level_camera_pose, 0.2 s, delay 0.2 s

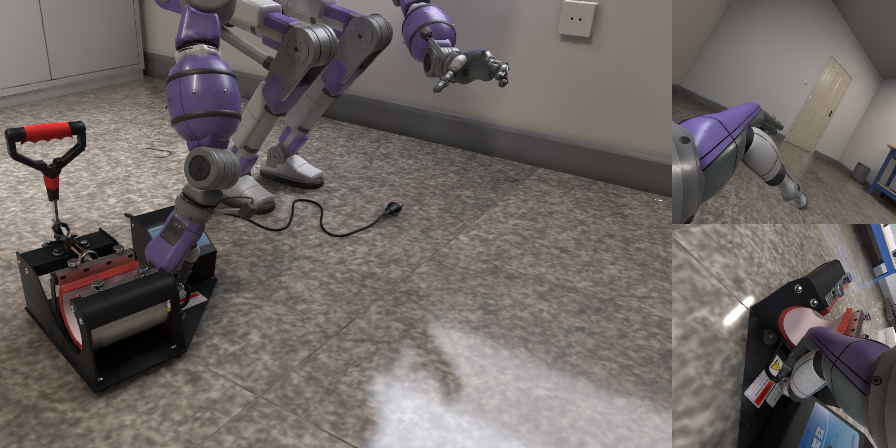R -251 580 952, -7 92 37, -61 25 -75, 0, tips 9 36 123, 17 54 125, 7 45 63, -10 42 56. L 260 269 1224, -34 22 -92, -82 40 40, 96, tips 15 12 123, 21 -106 124, 4 -106 125, -13 -107 122. Camera 635, 2 43 90, 100 -4 0
R437645488493592537439525425000t500500500i500500500m500500500r500500500 L565567556466522408418540540096t500500500i500500500m500500500r500500500

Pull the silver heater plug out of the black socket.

R433644487483595525435509424000t515531486i504477488m500501499r500501500
